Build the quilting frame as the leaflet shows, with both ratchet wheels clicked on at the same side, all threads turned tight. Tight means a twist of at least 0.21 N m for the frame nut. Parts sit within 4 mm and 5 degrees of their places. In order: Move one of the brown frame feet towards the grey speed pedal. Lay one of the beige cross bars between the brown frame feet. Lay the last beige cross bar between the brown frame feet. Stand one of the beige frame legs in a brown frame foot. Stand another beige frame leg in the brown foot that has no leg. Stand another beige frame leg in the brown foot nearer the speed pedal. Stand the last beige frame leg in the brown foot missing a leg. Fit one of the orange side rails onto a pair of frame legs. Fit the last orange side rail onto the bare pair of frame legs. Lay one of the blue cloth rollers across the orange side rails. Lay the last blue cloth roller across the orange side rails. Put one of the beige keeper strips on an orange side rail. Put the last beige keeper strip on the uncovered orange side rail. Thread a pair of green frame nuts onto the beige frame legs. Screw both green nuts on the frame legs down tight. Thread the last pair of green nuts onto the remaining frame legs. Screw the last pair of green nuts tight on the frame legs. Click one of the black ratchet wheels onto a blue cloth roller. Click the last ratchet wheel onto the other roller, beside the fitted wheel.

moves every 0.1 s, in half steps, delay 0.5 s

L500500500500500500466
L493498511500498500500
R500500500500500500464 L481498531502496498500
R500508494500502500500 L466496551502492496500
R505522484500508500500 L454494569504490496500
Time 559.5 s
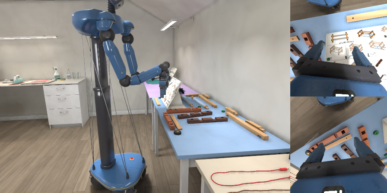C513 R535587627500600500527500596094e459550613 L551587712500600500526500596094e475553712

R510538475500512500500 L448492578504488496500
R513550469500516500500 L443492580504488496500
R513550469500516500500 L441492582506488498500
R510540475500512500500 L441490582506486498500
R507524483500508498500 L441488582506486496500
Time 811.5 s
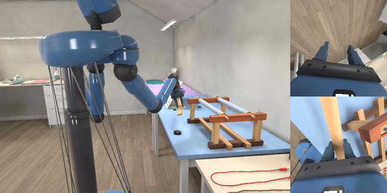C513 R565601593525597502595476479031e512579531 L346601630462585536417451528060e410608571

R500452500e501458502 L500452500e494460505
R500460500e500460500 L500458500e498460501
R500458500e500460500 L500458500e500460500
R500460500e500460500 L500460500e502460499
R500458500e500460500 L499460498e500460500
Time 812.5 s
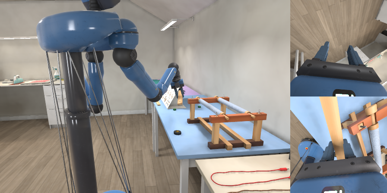C513 R565581593525597502595477479031e512561531 L347581630462585536417451528060e409590572

R500468500e498464497 L500468500e506462495
R499480498e498472497 L499480498e508470491
R499492498
hold
hold
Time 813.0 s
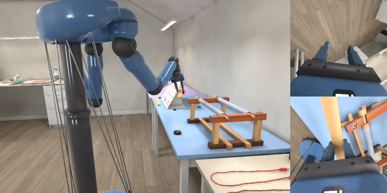C513 R565570593525597503595476479031e512550531 L347570630462585536417451528060e409579572

hold
hold
L500498500 B501501499
B504505493
B509512482
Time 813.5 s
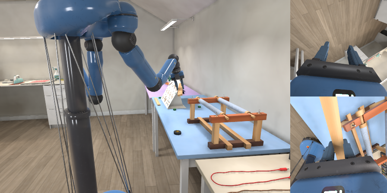C513 R565567593525597503595477479031e512544531 L346566630462585536417451528060e410573571

B515520470
B520527460
B525533451
B530538443
B534542435
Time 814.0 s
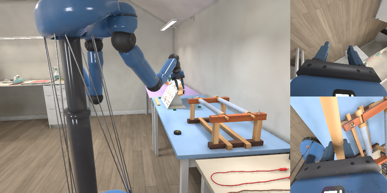C513 R566566592525597502594476477031e512544531 L348566633463585537418451529060e410573572

B537545430
B539547427
B540549424
B540549423
B539548425
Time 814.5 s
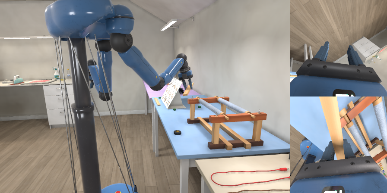C513 R582566588525597498589476460031e517544537 L375566668470585543424451544060e423573594

B538546429
B535543433
B532540438
B527535446
B523529455
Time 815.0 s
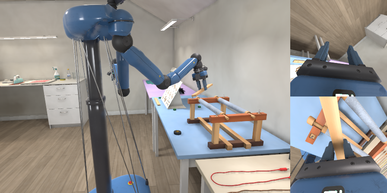C513 R605567575523597491574476437031e527544545 L429566711483585550440451564060e454573626

B517523465
B512516475
B506509486
hold
hold
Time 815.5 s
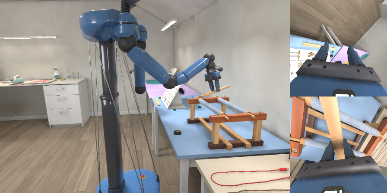C513 R620567560520597485557477421031e538544549 L482566734495585552457451576060e487573646

hold
hold
hold
hold
R505506478502506502500
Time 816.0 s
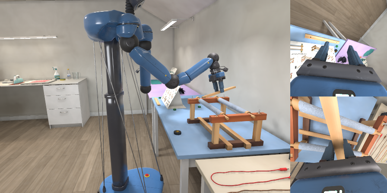C513 R624567555519597484551477417031e541544549 L497566737499585552462451579060e498573650

R507510452505512505500
R508516426507518507500
R513522409509524507500
R513524403511526508500
R511522403511526510500
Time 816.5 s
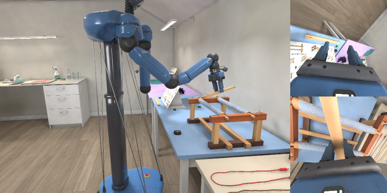C513 R623567555519597484551477417031e541544549 L496566737499585552462451579060e498573650

R509522402509526509500
R508518402509526507500
R504514410511528508500
R503510424511526506500
R503512452508518503500
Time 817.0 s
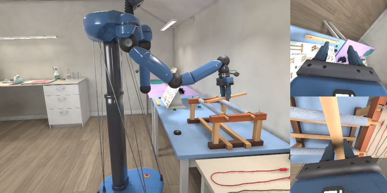C513 R626573532509599490534488407031e545541538 L496566737499585553462451579060e498573650

R501514478504510503500
R499510494
R500504500
hold
hold
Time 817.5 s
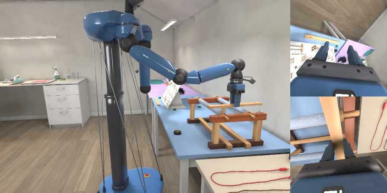C513 R628577508500600499510499401031e550533524 L496566737499585553462451578060e498573650

hold
hold
R500498486
R500498470
R499498465
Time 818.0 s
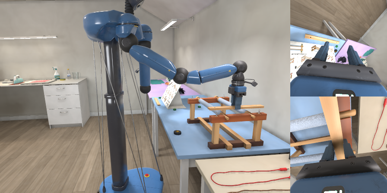C513 R628580507499600500508500400031e551532521 L496566737499585552462451579060e498573650

R498500467498500498500
R499500480
R499500492
R500504500
R500510502
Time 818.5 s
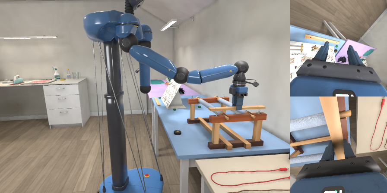C513 R628580502499600500508500400031e551531520 L496566737499585552462451579060e498573650

R498514500
R498512500
R500506500
hold
R500498500
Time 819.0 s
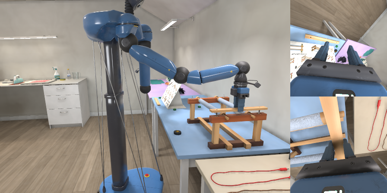C513 R628581499500600499508499400031e551531518 L496566737499585552462451579060e498573650

hold
R500500500
R500508500
R498518500
R498518500
R500512500
R500506500
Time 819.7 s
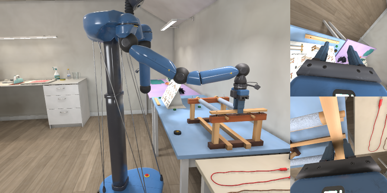C513 R628583499500600499508499400031e551531518 L496566737499585552462451579060e498573650

R500504500
hold
hold
R500504500500500500521
hold
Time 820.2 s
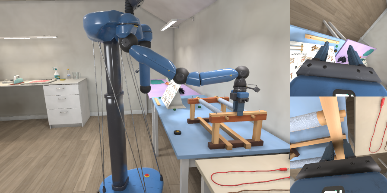C513 R628586499500600499508499400031e551532518 L496566737499585552462451579060e498573650

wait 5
R500504500
hold
hold
R500486500 L508506501498498498495
R500462500 L522514501494492497500
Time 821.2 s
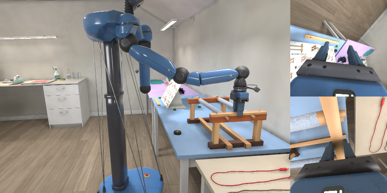C513 R628587499499600499508499400038e551531518 L496566737499585552462451579060e498573650

R495450493500494500508 L542526502491486495500
R487454480502484500500 L560536502489480492500
R478464467502474500500 L571544500487478492500
R470474455500466500500 L575546498485476492500
R459488446500464500500 L577546499485476490500
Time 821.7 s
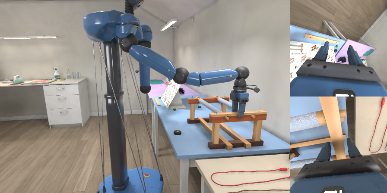C513 R628586499500600499508499400052e551531518 L497566737499585552461452578060e498573650

R452504441500464500500 L579544499487476490500
R446514438500464500500 L577544497487476492500
R440522435500464500500 L573542496487476492500
R436528435498464500500 L563534499489480492500
R430532436498464500500 L547524498491486495500
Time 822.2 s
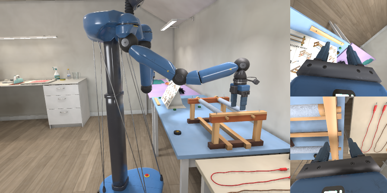C513 R624575492500600500526500404060e548533514 L513577737496591541444464574055e501573652

R424532439498462500500 L529516498495490495500
R421532441498462500500 L510506499
R417532444498464500500
R414530448498464500500 L500498500
R412528451496464499500
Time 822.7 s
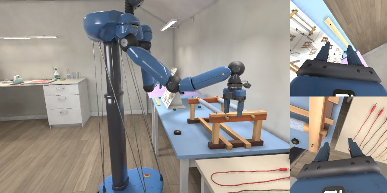C513 R608579475501600499558499418060e538543507 L534589737494596529426476563055e506572657

R409528455496464501500
R406526461496464501500
R404524464496464501500
R401522468496464501500
R401518472496464501500
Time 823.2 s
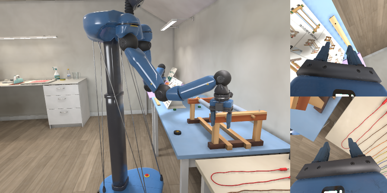C513 R586588459502600498583497444060e522554503 L538591736495596526423479560055e508571658

R400516476495464503500
R400514482495462503500
R401510486495464505500
R400508490495464505500
R398506494495464505500
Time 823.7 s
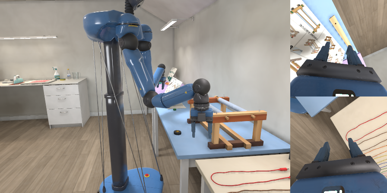C513 R560595448503600495597496475060e505563505 L538591736495596526423479560055e508571658

R397504498493464505500
R399500502493464505500
R400496506495464507500
R402494509495464509500
R401494513493464509500
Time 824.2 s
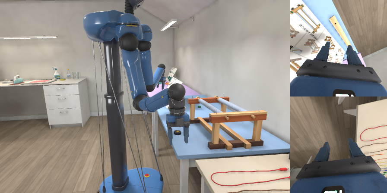C513 R532599443503600492599498510060e491569511 L538591736495596526423479560055e508571658

R403492515493466507500
R405490517495466509500
R407490517495466509500
R410490520493466509500
R423490518493470509500
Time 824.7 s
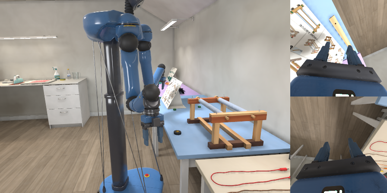C513 R503599444501599487590504544060e481572521 L538591736495596526423480560055e508571658

R442492514495478507500
R464494509497486506500
hold
R498500500
hold
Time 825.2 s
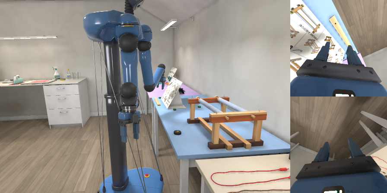C513 R477596449500598481570514570060e476573532 L538591736495596526423479560055e508571658

hold
hold
hold
L498500500
hold
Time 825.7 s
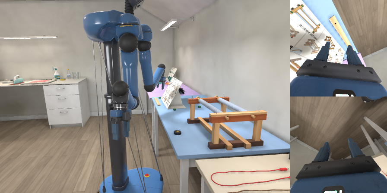C513 R469595451498598478561518577060e476573535 L538591736495596526423479560055e508571658

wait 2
B498500505
B494503518
B490507535
B486510550
B483512558
B482512559
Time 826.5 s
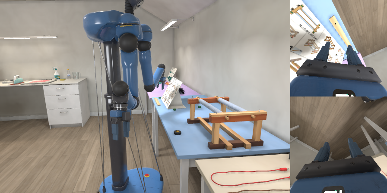C513 R469595451498598478561518577060e476573535 L537591736495596526423479560055e507571658

B484510552
B489507539
B494504522
hold
hold
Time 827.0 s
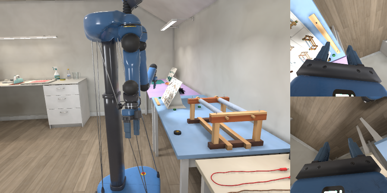C513 R484595458501598478549518585060e479573542 L511591750491596526415479549055e492571668

hold
hold
hold
hold
hold
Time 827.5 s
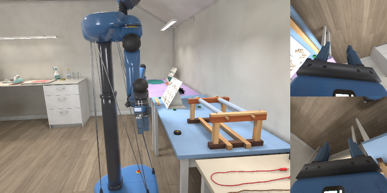C513 R495595465504598478538518590060e480573548 L485591759489596524410480538055e478571675

hold
hold
hold
L516510503497494497500
L535520509495488496500
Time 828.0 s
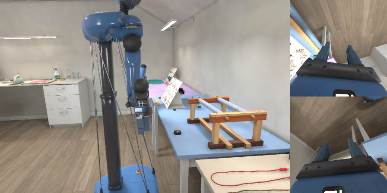C513 R496595465504598479539518590060e481573548 L486591758488596524410480538055e478571675

L555528513492484494500
L571536513491478492500
L580540512489476491500
L582540511489476491500
L582540511490474489500
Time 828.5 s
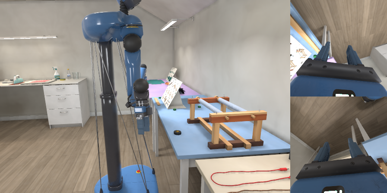C513 R496595465504598479539518590060e481573548 L488592758489597523409481536055e479571676

L582540511490474489500
L580536511489476491500
L575532508491478492500
L559526506492482492500
L540518504496486494500
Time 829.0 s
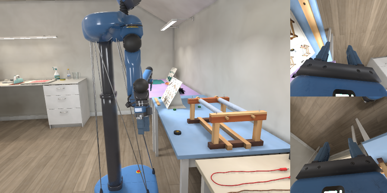C513 R496595465504598479539518590060e481573548 L507602762492599512402490519055e485568684

L521508502
L506502501499498497500
hold
hold
hold
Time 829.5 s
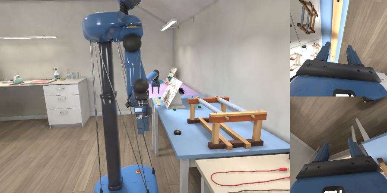C513 R496595465504598479539518590060e481573548 L528611764498600501400498497055e493563693

L500522500
L498548499
L498562499
L500564500
L500560500
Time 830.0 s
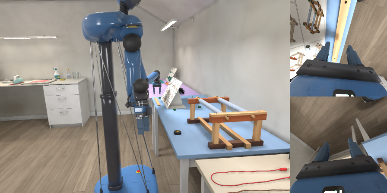C513 R496595465504598479539518590060e481573548 L531613765500600500400500493055e494562694

L500552500
L500540500
L500528500
L500514500
L500504500
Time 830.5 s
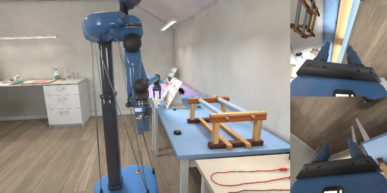C513 R496595465504598479539518590060e481573548 L530625765500600500400500494055e494563694

hold
L500498500500500500460
L500498500500500500460
L500500500500500500460
hold
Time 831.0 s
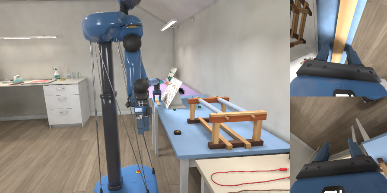C513 R496595465504598479539518590060e481573548 L530635765500600500400500494055e494562695

L500500500500500500460
L500498500500500500468
hold
hold
hold
hold
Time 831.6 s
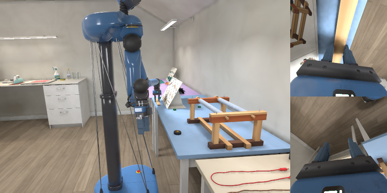C513 R496595465504598479539518590060e481573548 L530635765500600500400500494032e494562695

L500482500
L500464500
L498444499
L502428496
L516420483505508493500
L532420466509516489500
L541422455510518487500
L546424448511518485500
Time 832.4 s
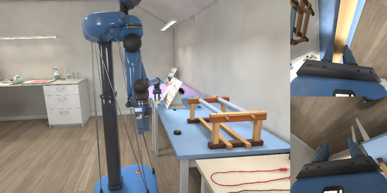C513 R496595465504598479539518590060e481573548 L531632765500600500400500494031e494562694

L549426443511518485500
L549428441508518486500
L552430440508518486500
L550432439510518487500
L549434436510518487500
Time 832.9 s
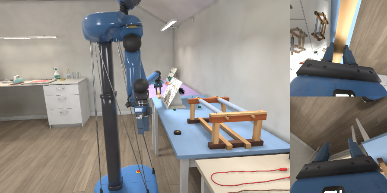C513 R496595465504598479539518590060e481573548 L536610759507600506400507503031e492566687

L550434434508518486500
L551436433508518486500
L552440431508518486500
L554444430507518488500
L556448426507520488500
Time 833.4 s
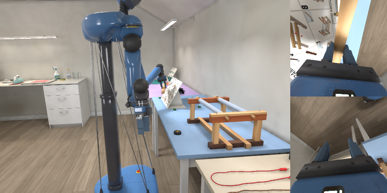C513 R496595465504598479539518590060e481573548 L550590742522597513404519521031e492569678

L555452423507522488500
L556458420507522490500
L557466418506522492500
L558474416504522495500
L557484413503524499500
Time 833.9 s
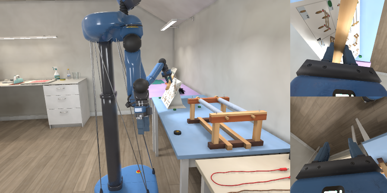C513 R496595465504598479539518590060e481573548 L564573723537592517412528539031e495569673

L557494413504524502500
L555502413503524503500
L554510410501524507500
L552514409502524512500
L549518410502524512500
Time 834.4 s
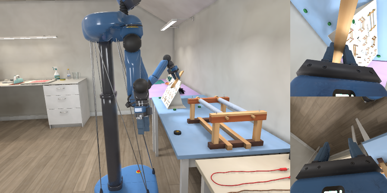C513 R496595465504598479539518590060e481573548 L580563700547587514425531558031e502568669

L545520410502522512500
L541520409503522514500
L539520408502524516500
L538522407502524516500
L534522406502524516500
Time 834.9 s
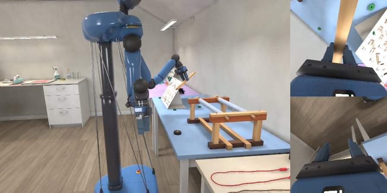C513 R496595465504598479539518590060e481573548 L596564676544590505439525575031e512565662

L532520405504524517500
L530518404504524517500
L528518405503524519500
L526516404503526519500
L526512404503526519500
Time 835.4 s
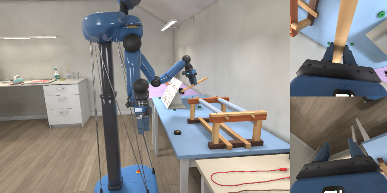C513 R496595465504598479539518590060e481573548 L607570650531595499454515587031e523559654

L522508414504526517500
L516504426504524515500
L508508451502516510500
L502512475500508504500
L501510494
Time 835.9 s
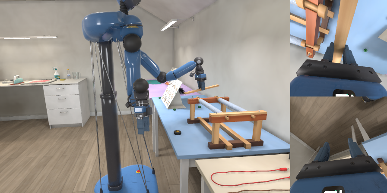C513 R496595465504598479539518590060e481573548 L616576623512599498474505597031e536547642

L500504500
L499500502500500500500
hold
hold
hold
